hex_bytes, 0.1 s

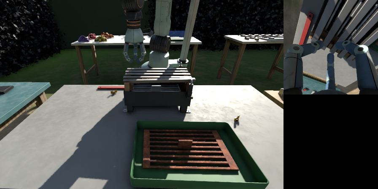R -38 214 723, -1 100 8, -4 8 -100, 29, tips 0 -26 145, 18 10 145, -18 10 145. Base. Camera 451, -1 50 87, 100 2 0

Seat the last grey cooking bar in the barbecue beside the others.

8C98C17DC8267FE81BBB3800800800800800800800800800800800800
